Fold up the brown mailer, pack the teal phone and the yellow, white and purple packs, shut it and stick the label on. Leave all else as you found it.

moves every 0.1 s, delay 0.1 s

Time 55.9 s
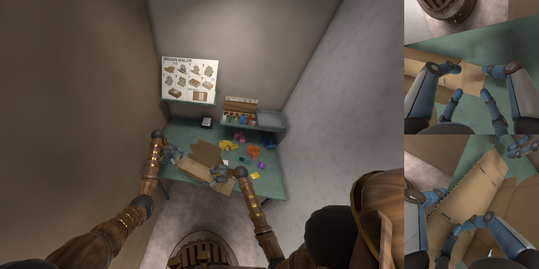C549 R516735360445576536551496586141t500417677i487500656m501578680r454500677e574680232 L447731386524597494411520458072t500546679i546500679m500454679r454500679e434667286 E492547

Rt500500503m500495498r483497503
hold
hold
L499499500
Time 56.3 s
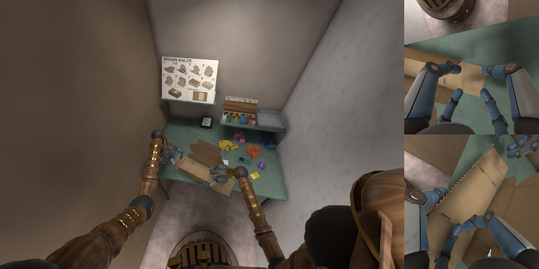C549 R516735361445575536551496586142t500415679i487500656m501576679r453500677e574680233 L447731386524597495411520458072t500546679i546500679m500454679r454500679e433668285 E492547

hold
L499500500
L499500500
hold
hold
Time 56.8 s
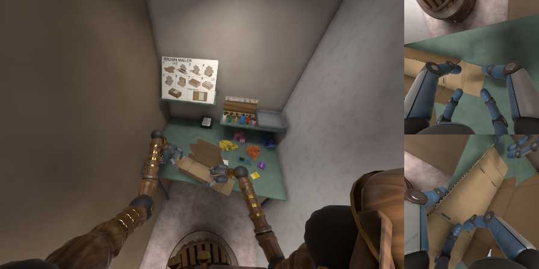C549 R516735360445575536551496586142t500415679i487500656m501577679r453500677e574680233 L447731386524597495411520458072t500546679i546500679m500454679r454500679e433667286 E492547

Rt500510499m498501500r490501503
Rt500515498m497502499r486501503
Rt500518497m497502499r483501503
Rt500516497m498500499r483499503
